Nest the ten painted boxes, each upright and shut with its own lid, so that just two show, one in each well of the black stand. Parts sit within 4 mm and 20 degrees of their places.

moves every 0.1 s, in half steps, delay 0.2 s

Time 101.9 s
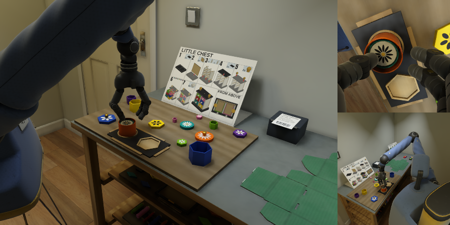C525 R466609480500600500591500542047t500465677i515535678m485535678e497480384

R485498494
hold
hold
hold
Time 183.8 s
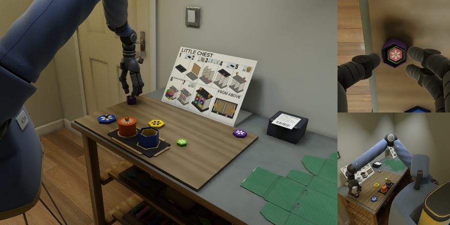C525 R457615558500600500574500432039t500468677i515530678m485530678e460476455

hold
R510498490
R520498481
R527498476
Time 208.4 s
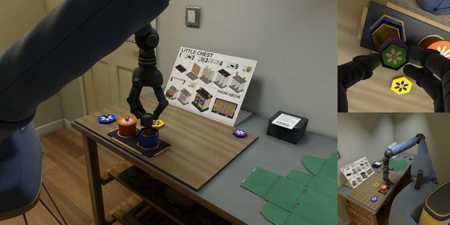C525 R484601466500600500409500542036t500469677i515529679m485526677e501486362

hold
R497498503t500502499
hold
Rt500503500i500495499m500499500
Rt500505499i500494498m500498500
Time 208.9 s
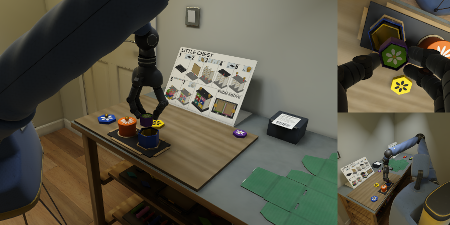C525 R484601466500600500409500542036t500469676i515529679m485527677e501486362

Rt500506499
R499500496t500505499
R504502489501498502500t500504499i500495499
R506506482503496503500t500502499i500495499m500501500
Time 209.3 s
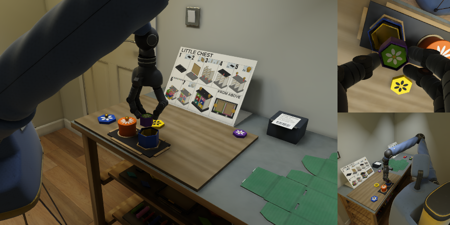C525 R484601466500600500409500541035t500470676i515529678m485526677e501486362

R509510480503496503500i500496499m500502500
R507512484501496502500t500501500
R504510492501498502500t500502500
R499508498t500504499i500494499m500499500
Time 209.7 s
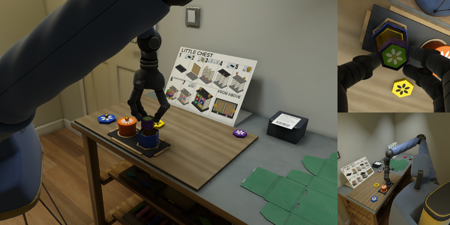C525 R485603463498600501408498539036t500470676i515530678m485526677e502489357

R497508500t500505499
R497510500
R498514501t500504499i500495499
R498518501t500503499
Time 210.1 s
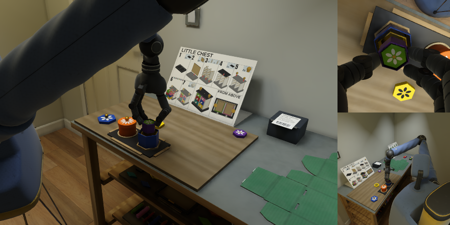C525 R486605461497600502408497539036t500470677i515529678m485526677e503491355

R498518501t500502499i500496499m500501500e507510496
R498514501t500501500e505508496
R498508501m500502500e505508496
Rt500502500i500495499m500501500e505508496
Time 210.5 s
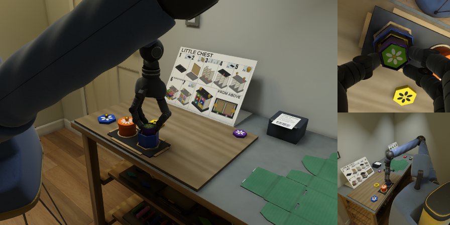C525 R486609461497600502408497539035t500470676i515530679m485526677e505493356

R496500501t500504499
Rm500499500
hold
Rt500503499i500496499
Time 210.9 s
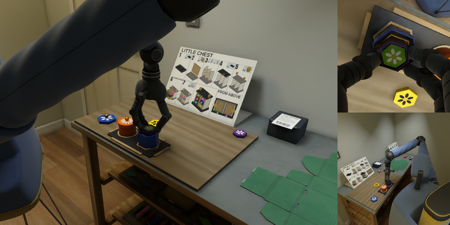C525 R486611461497600502408497539037t500469677i515529678m485527677e505493356

Rt500495500i500503500m500504501
hold
Rt500495500i500503500
Rt500495500i500503500m500504500
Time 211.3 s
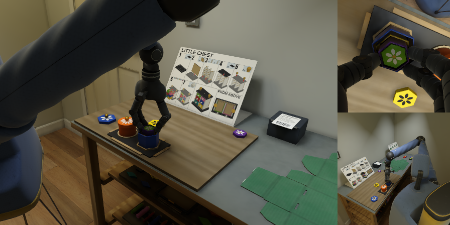C525 R486611461497600502408497539037t500468677i515530679m485527677e505493356

R498498501t500495500i500504500
Rt500495500m500503500
Rt500496500i500503500m500504500
Ri500503500
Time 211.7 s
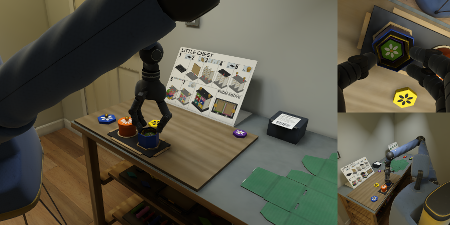C525 R486611461497600502408497539048t500462677i515533679m485532678e505493356

Ri500503500m500504500
Ri500503500m500504500
Ri500503500
hold
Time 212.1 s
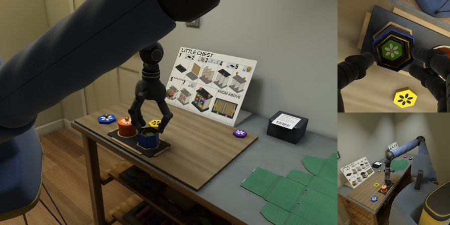C525 R486611461497600502408497539056t500458677i515537679m485536678e505493356

hold
R498492501497500497500t500505500i500495500m500496500
R496486501498498494500
R491488495498484494500t500505500m500496500
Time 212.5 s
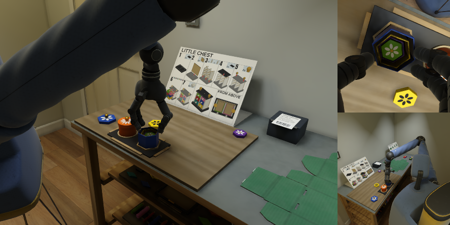C525 R486611461497600502408497539058t500458677i515540679m485538678e505493356

R487496487499468498500i500498499e495492491
R491500489500446500500t500505499i500495499m500495499e495494491
R497498497500428500500t500501500i500499500m500499500e495496494
R498498501499412498500
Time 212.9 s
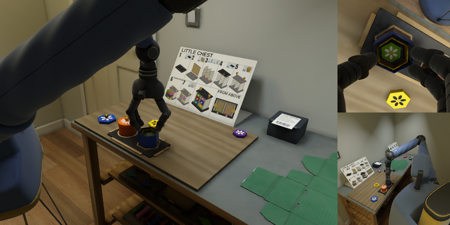C525 R485609460500600500403500523048t500463677i515534678m485534678e503491357

R497498503500404497500i500502500m500502500e496494498
R497498503502402499500
R497496500500402500500m500501500e495494497
R497498500500400500500
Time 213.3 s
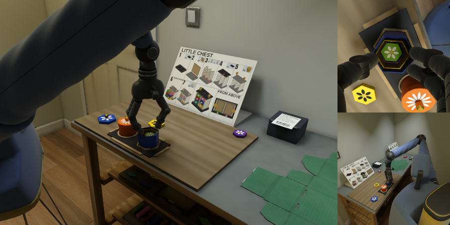C525 R485609460500600500409500459046t500465677i515534678m485534678e502489357

R498498501502402499500e493492498
R498498501500400497500
R497496503500402497500
R497498503500408500500e494494499
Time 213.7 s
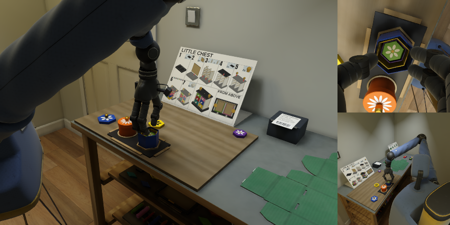C525 R485609459500600500460500408047t500464677i515534678m485534678e501487357

R498498501500420500500
R497498500500440500500
R497498500500468500500
hold
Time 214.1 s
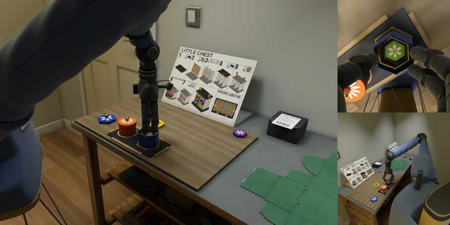C525 R485609460500600500522500402047t500464677i515534678m485534678e499485358

hold
R504498489
R509498477
R513498471
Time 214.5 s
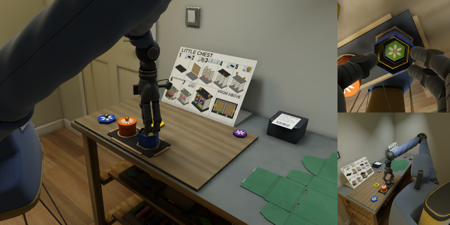C525 R485609459500600500531500405047t500464677i515534678m485534678e499485358

R511498475e496504470
R506504485
R499512496
R497516500
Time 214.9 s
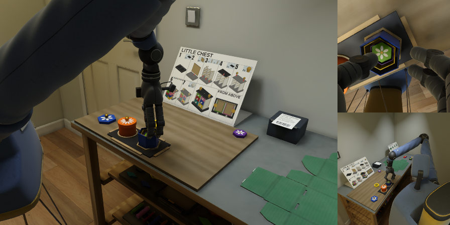C525 R488610454499600500530500405047t500464677i515534678m485534678e498486351

R498514501
R497510500
R496506501
R497504503
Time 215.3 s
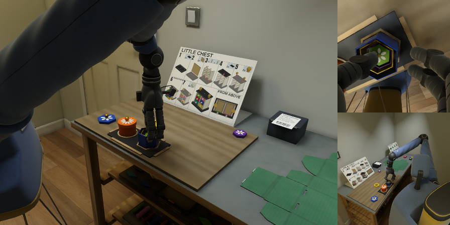C525 R488613453500600500530500405047t500464677i515534678m485534678e500487352

hold
R497498503
R497498505
R495498507
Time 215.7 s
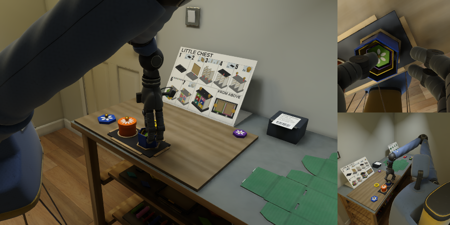C525 R488614453500600500530500405047t500464677i515534678m485534678e500488352

R495498507
R497496505
R497496505
hold
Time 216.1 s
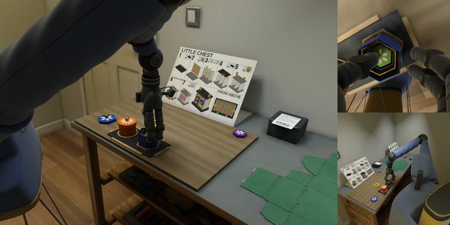C525 R487614454500600500530500405047t500464677i515534678m485534678e500488353

hold
R497496500
R499492498
R500486497
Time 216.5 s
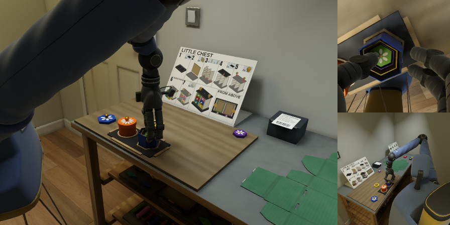C525 R487614455500600500530500405047t500464677i515534678m485534678e500488354

R499480498
R499480498
R497480500
R490488510e494490505
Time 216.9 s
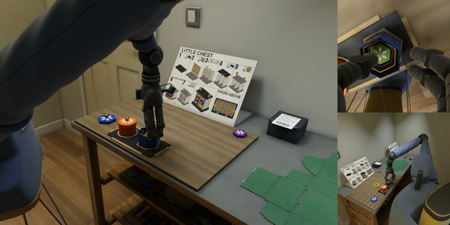C525 R487611454500600500530500405047t500464677i515534678m485534678e499487352

R487494521
R484498528
R484498528
hold
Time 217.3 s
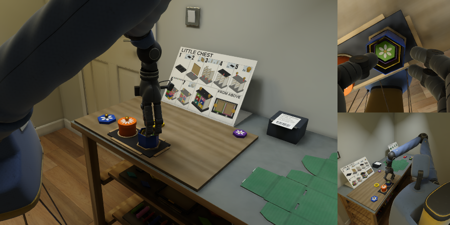C525 R486609457500600500530500405047t500464677i515534678m485534678e498484354

R494498505
hold
hold
R504490505t500496500i500504500m500504500
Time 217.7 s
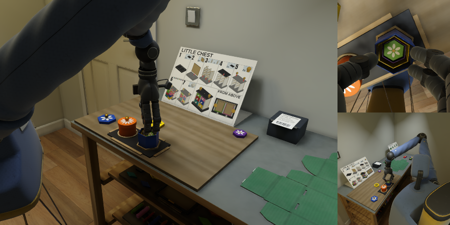C525 R484609459500600500530500405047t500464677i515534678m485534678e499484358

R512484505
R528484508500504500500t500496500m500504500
R546492512500506500500i500502500
R565498516499508498500e509510508
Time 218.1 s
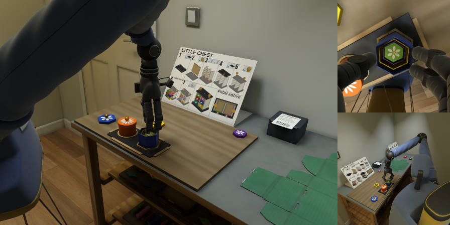C525 R486607460500600500530500405053t500461677i515537678m485537678e498484358

R576504520500512497500e511510514
R584506524502514499500e516516516
R590508524502514499500e518520519
R594512523499514498500e519522526
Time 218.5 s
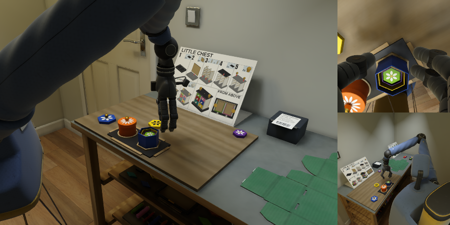C525 R501608464500600500523500403056t500460677i515538678m485538678e500485359

R596510525500514497500e520522530
R596512525500514497500e520524530
R596512525500514497500e519524533
R594514523500514497500e519526539
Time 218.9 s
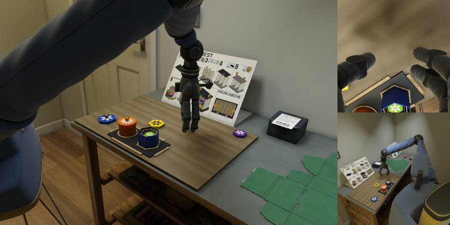C525 R522610469499600500513500401056t500460677i515538678m485538678e504489365

R594512526500516497500e519524542
R593512525500516497500
R596514525500514497500
R597514524500514497500
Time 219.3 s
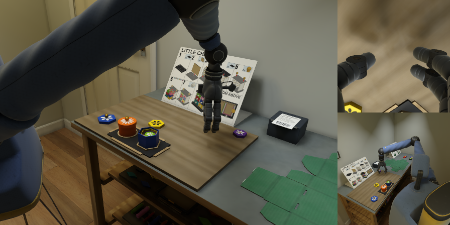C525 R543614474499600500502500400056t500460677i515538678m485538678e507494373

R593514525500514497500
R582512524500512497500
R568510519500510497500
R553506514500508497500
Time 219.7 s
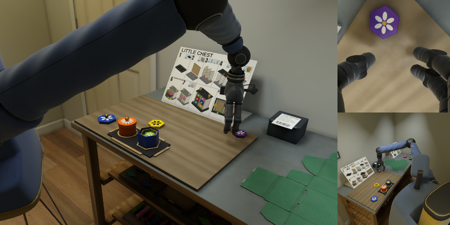C525 R563617478499600500492500400056t500460677i515538678m485538678e511500383

R534504510500506497500
R518500506
hold
hold
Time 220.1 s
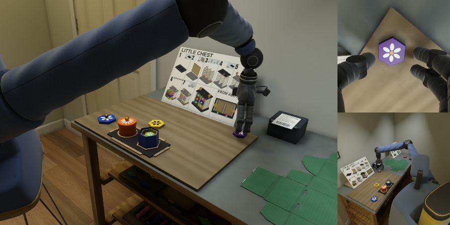C525 R574619481499600500486500401056t500460677i515538678m485538678e513505391

hold
R497498503500514500500e502506506
R497498503500530500500
R498500501500538500500
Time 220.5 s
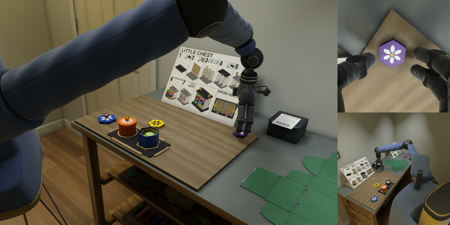C525 R574619481500600500485500401056t500460677i515538678m485538678e513505391

R497500500500538500500
R497498500500538500500
R497498500500538500500
R497498503500536500500
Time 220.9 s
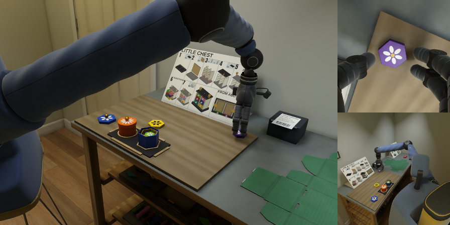C525 R574619481500600500459500409056t500460677i515538678m485538678e514507391

R497500503500536500500
R497500503500538500500
R498500501498538501500
R498498501498536501500
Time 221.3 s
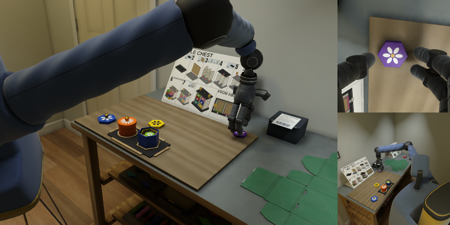C525 R574620481500600501435501424056t500460677i515538678m485538678e516510389

R497498503500536500500e504510505
R496500501500538500500e499500506
R496498501500538500500e496494508
R497498503500536500500
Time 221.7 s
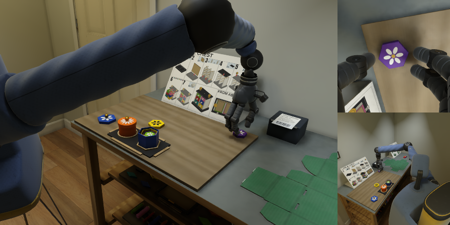C525 R574620481500600500417500444056t500460677i515538678m485538678e517512389

R498498501500536500500
R497500500500538500500
R497500500500538500500e505512503
R498500501500538500500e500500510
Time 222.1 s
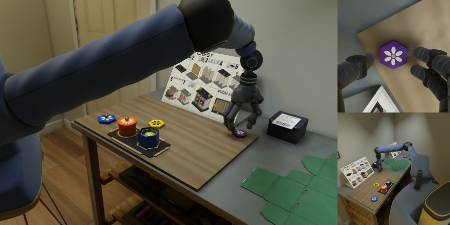C525 R574620481500600500405500469056t500460677i515538678m485538678e517512389

R497498503500536500500e497494513
R496498501500536500500
R496500501500536500500
R498500501500538500500
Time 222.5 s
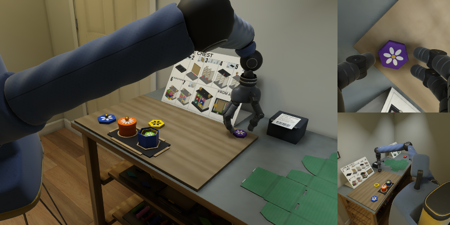C525 R574621482500600500400500497056t500460677i515538678m485538678e517511389

R498500501498538501500e504512507
R498498501498538501500e499500511
R497496503500536500500e495492509
R496498501500536500500
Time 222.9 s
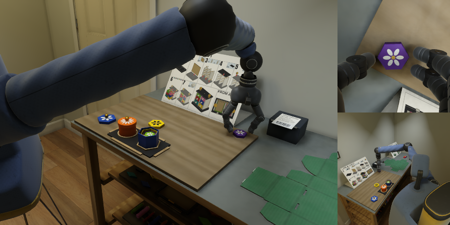C525 R574622482500600500403500525056t500460677i515538678m485538678e517513389

R496500501500536500500
R498500501500538500500
R498502501500536500500
R498508501500522500500
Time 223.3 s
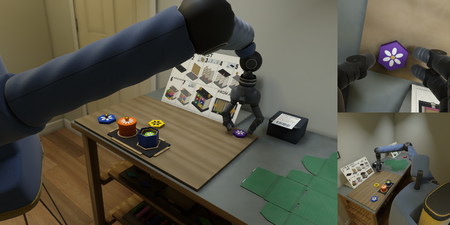C525 R574622482500600500414500550056t500460677i515538678m485538678e517513389

R497516500
R497516500e505510506
R497510500
hold
